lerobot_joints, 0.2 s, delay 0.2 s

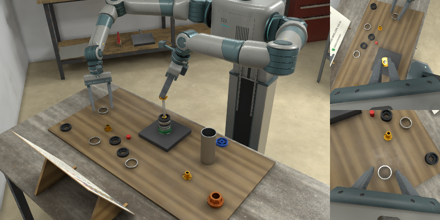R joints 97 66 -119 96 -77 47 -33, 618 -418 942, 23 32 -92, 82 -58 0, 77. L joints 102 22 -94 110 -90 66 28, 565 -60 1136, 18 -35 -92, -89 -45 0, 18. Torso joints 787. Base. Camera 1461 748 1913, -60 -54 -58, -65 76 -4
{"right_j1.pos": 97.3, "right_j2.pos": 66.4, "right_j3.pos": -119.1, "right_j4.pos": 96.5, "right_j5.pos": -76.7, "right_j6.pos": 47.0, "right_j7.pos": -32.8, "right_grip.pos": 60, "left_j1.pos": 102.5, "left_j2.pos": 21.6, "left_j3.pos": -93.8, "left_j4.pos": 110.5, "left_j5.pos": -89.5, "left_j6.pos": 66.1, "left_j7.pos": 27.6, "left_grip.pos": 14, "t1.pos": 787.3, "forward.pos": 0.0, "left.pos": 0.0, "turn_left.pos": 0.0}

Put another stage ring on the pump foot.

{"right_j1.pos": 95.9, "right_j2.pos": 66.1, "right_j3.pos": -119.1, "right_j4.pos": 95.9, "right_j5.pos": -76.9, "right_j6.pos": 45.9, "right_j7.pos": -33.2, "right_grip.pos": 60, "left_j1.pos": 101.6, "left_j2.pos": 21.6, "left_j3.pos": -94.5, "left_j4.pos": 111.0, "left_j5.pos": -91.0, "left_j6.pos": 65.6, "left_j7.pos": 28.8, "left_grip.pos": 7, "t1.pos": 787.3, "forward.pos": 0.0, "left.pos": 0.0, "turn_left.pos": 0.0}
